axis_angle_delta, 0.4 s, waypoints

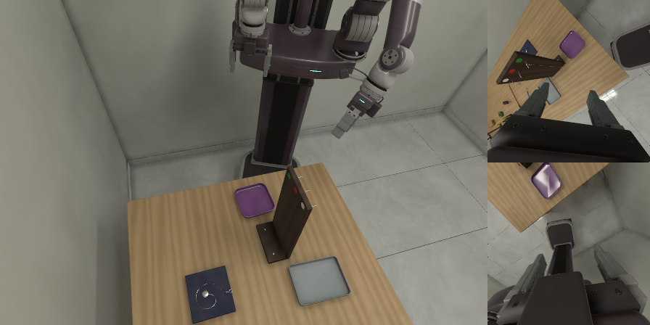R 312 -160 422, 0 0 -100, 0 -100 0, 94. L 473 135 371, 26 -34 -90, -80 44 -40, 73. Base. Camera 1124 -97 973, -62 -4 -78, -13 99 5

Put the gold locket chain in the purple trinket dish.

right position: 0.0 0.0 0.0
left position: 3.6 -1.4 -2.0; rotation: -0.60 0.13 0.79 26.8; gripper: 6.7
base: 0.0 0.0 0.0
